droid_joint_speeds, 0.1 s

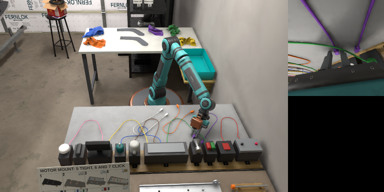R joints -29 11 103 -40 54 81, 769 264 17, 51 -31 -80, 52 86 0, 25. Camera 1807 1 1209, -76 -6 -65, -9 100 1

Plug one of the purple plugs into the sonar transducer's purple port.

[0.00, 0.01, 0.00, -0.01, 0.00, 0.01, 1.00]
